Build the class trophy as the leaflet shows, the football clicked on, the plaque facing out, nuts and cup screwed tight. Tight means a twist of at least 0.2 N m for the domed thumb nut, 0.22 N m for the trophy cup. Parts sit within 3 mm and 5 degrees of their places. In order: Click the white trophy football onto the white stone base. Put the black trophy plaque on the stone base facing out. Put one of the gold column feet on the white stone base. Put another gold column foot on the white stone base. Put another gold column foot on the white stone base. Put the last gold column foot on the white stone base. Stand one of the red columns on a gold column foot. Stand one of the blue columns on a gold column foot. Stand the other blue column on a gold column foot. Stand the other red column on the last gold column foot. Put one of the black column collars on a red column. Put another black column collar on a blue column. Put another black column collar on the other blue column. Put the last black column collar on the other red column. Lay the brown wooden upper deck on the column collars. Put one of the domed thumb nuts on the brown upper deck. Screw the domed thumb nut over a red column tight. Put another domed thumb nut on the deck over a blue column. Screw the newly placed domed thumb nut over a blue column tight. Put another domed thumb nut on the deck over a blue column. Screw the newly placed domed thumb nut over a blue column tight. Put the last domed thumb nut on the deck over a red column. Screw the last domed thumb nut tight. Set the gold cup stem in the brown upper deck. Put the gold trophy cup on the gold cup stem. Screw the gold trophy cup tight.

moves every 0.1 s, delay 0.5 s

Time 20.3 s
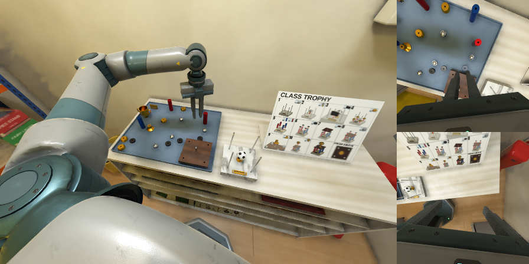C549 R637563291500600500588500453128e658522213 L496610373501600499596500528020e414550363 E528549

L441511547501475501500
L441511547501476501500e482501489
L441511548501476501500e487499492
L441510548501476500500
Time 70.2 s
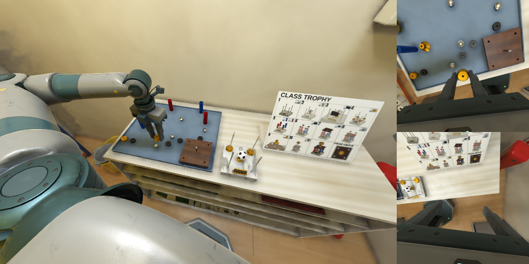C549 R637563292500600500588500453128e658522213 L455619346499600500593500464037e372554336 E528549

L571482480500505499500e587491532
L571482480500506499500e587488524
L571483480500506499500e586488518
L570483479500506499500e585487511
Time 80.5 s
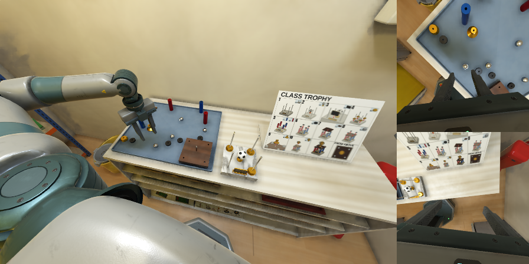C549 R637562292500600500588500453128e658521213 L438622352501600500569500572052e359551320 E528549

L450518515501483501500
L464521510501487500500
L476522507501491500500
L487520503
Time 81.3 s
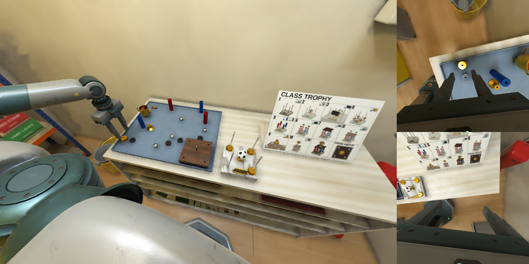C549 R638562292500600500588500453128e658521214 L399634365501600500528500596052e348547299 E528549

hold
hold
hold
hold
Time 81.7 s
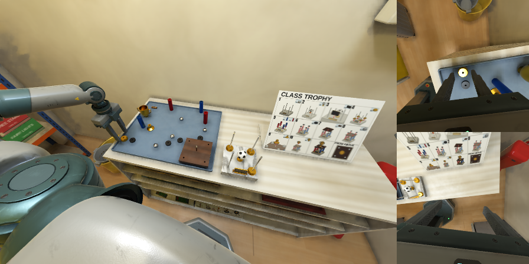C549 R638562292500600500588500453128e658521214 L395639366501600500524500597052e348547299 E528549

L502499499
hold
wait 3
L500505499
L500511499500499500500
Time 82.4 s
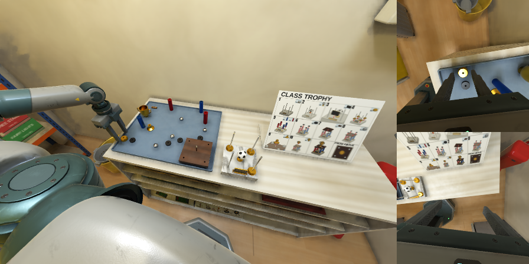C549 R638562292500600500588500453128e658521214 L395640366500600500524500597052e348547299 E528549

L500517499
L500517500500498501500
L500513500
L500507499500499500500
hold
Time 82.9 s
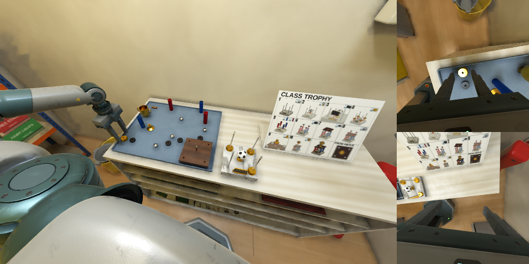C549 R638562292500600500588500453128e658521214 L396640366501600500524500597052e349547299 E528549

hold
hold
L501498499500500500460
L501498499500500500460
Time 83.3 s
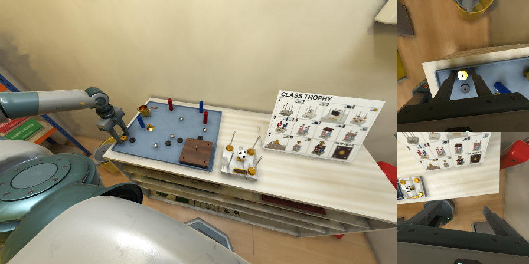C549 R638562292500600500588500453128e658521214 L396646366500600500522500597052e349548301 E528549

L501499499500500500460
L500499499500500500490
L500499499500500500490
L500499499500500500490
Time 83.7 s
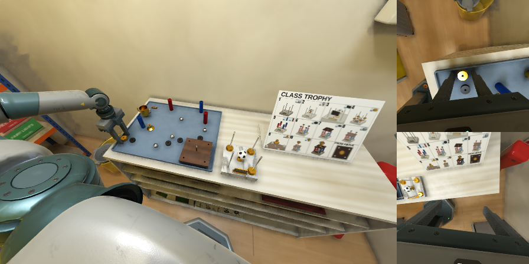C549 R637562292500600500588500453128e658521214 L396646366500600500522500597052e349548301 E528549

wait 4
L500492499
L501484499
L504470498
L510459495
L526457490500501500500e499502500
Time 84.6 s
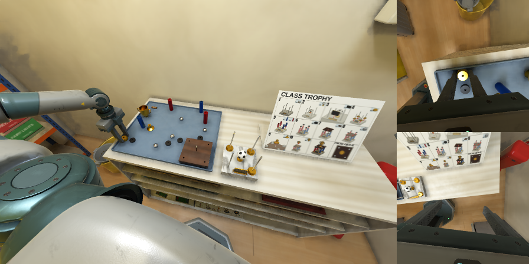C549 R638562292500600500588500453128e658521214 L396646366500600500522500598036e349548301 E528549

L542463485
L556472481500502500500
L563478478500502500500
L567481477500502500500
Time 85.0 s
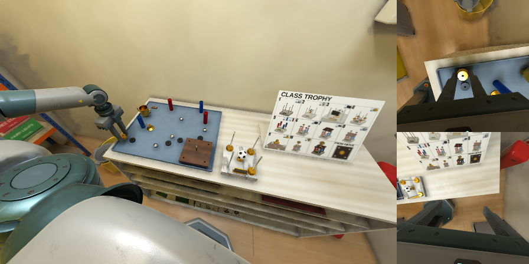C549 R638562292500600500588500453128e658521214 L396641366500600500522500597036e349547300 E528549

L568481476500502500500
L568482475499502500500
L568482475499503500500
L568483476
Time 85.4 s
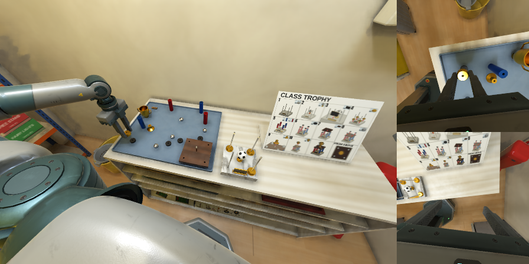C549 R638563292500600500588500453128e658522214 L410630362500600500523500597036e349548301 E528549

L568483476500502499500
L568483476500502499500e549504560
L568482476500502499500e557499561
L568482475e565497561
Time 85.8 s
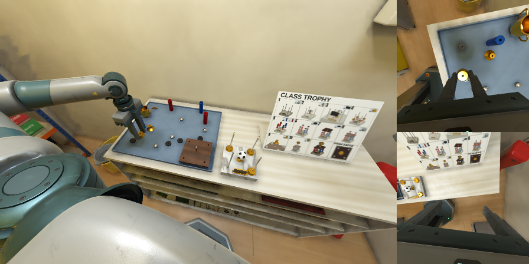C549 R637563292500600500588500453128e658522214 L431625354500600501526500597036e355550313 E528549

L568482476500502500500
L568482475499503500500
L568482476
L568482476500502499500
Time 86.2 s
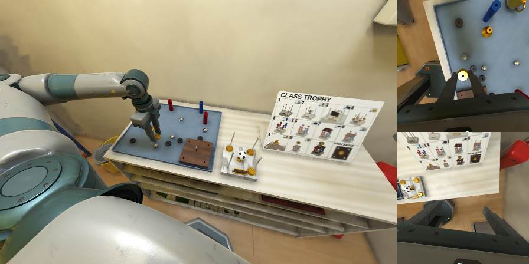C549 R637563292500600500588500453128e658522213 L453619347500600501528500596036e367553331 E528549

L568483476500502499500e588490537
L568483476500502499500e587488531
L568482476500503500500e588487525
L567483476e586486518
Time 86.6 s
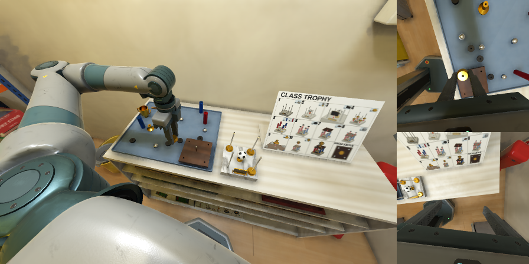C549 R637563291500600500588500453128e658522213 L475613339499600500530500595036e389552351 E528549

L564484477500502499500
L558485479500502499500
L551486481
L541489485
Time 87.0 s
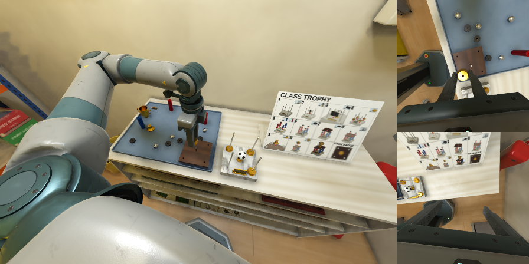C549 R637564291500600500588500453128e658522213 L497609332500600500532500595036e416549364 E528549

L533491488500501499500
L523493491
L515495494
L508497496
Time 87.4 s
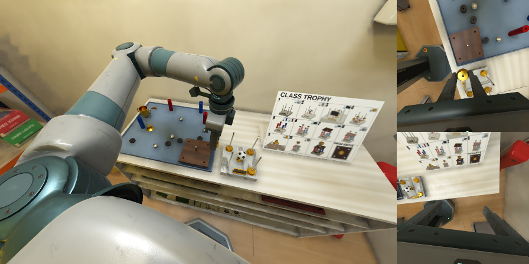C549 R637563291500600500588500453128e657522213 L517603325499600500535500594036e443544369 E528549

hold
hold
hold
hold
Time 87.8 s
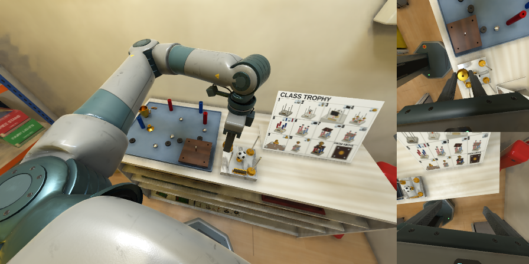C549 R637563291500600500588500453128e657522213 L528601322500600500535500593036e458542368 E528549

hold
hold
L497500500
hold
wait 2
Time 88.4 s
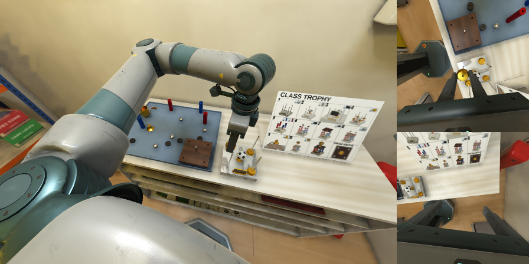C549 R637563291500600500588500453128e657522213 L530600321500600500536500593036e460542368 E528549

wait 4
L503503498
L507507496
L510512495
L510514495
L506514496
L502513497
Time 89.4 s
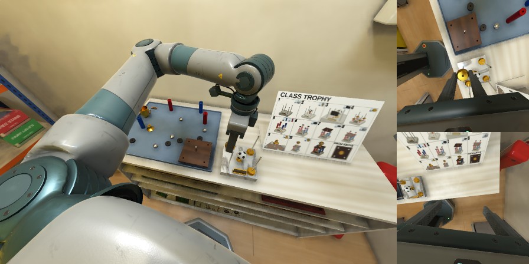C549 R637563291500600500588500453128e657522213 L530600321500600500536500593036e460542368 E528549

L500512498
L499512499
L499511499
L499510500
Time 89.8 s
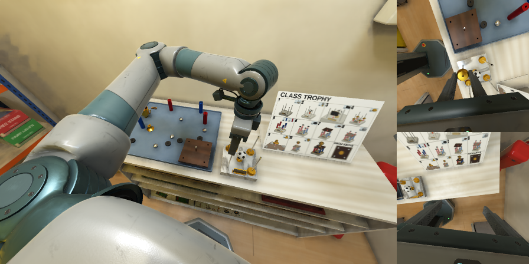C549 R637563291500600500588500453128e657522213 L533604320500600500536500593036e464545368 E528549

L499507500
hold
hold
hold
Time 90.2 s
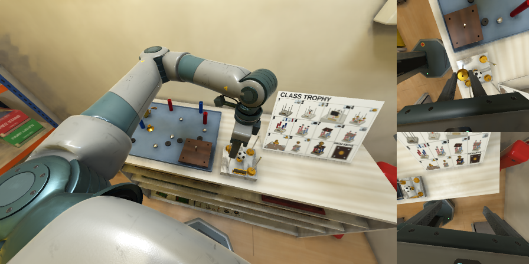C549 R637563291500600500588500453128e658522213 L533608319500600500536500593036e465547368 E528549

hold
L499505499
L499513499e499506501
L499527499
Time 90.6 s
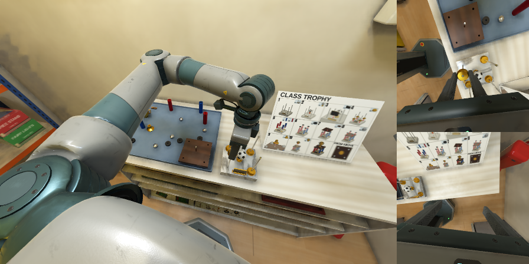C549 R637563291500600500588500453128e657522213 L533611319500600500536500593036e464549368 E528549

L499539500
L499550500
L499555500
L498551499
L498543499
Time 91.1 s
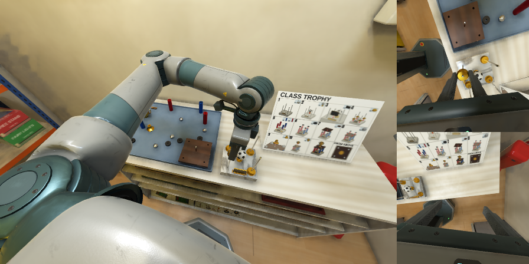C549 R637563291500600500588500453128e657522213 L534613319500600500536500593036e465550368 E528549

L498530499
L499520500
L499511500
hold
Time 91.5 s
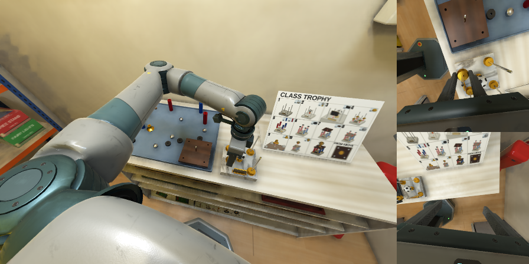C549 R637563291500600500588500453128e657522213 L534627319499600500536500593036e464559368 E528549

hold
hold
hold
L499499499500500500515
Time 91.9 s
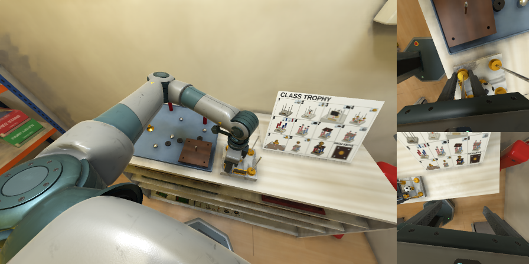C549 R637563291500600500588500453128e657522213 L533639319500600500536500593036e463568367 E528549

L499499499500500500512
hold
hold
hold
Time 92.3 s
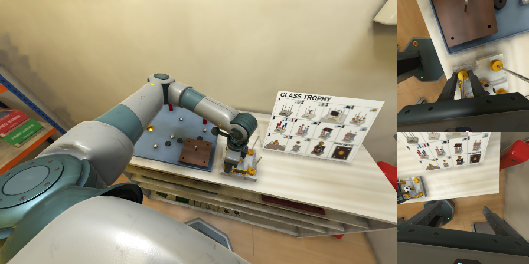C549 R637563291500600500588500453128e657522213 L534640320500600500536500593036e463569367 E528549

hold
L499493500
L499486500
L499471500
L499457499
L498444499e501462504
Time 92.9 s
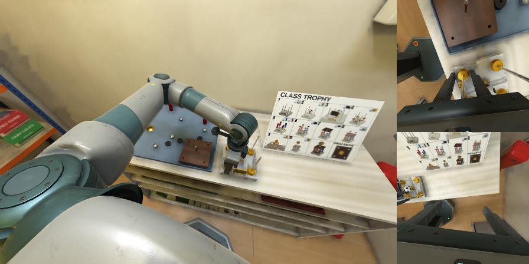C549 R637563291500600500588500453128e657522213 L534640319500600500536500593048e463569367 E528549

L498436499e502456503
Re500500502 L498432500e501452502
L497432504
L494440515
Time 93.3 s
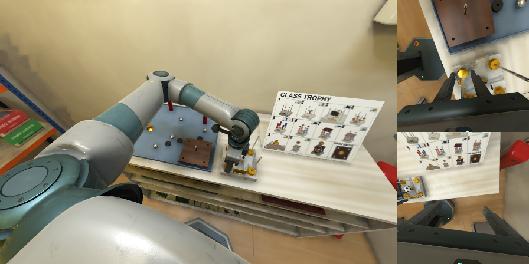C549 R637563291500600500588500453128e657522213 L534635319500600500536500593048e464566367 E528549

L489452530
L484473545
L481492556
L479505562
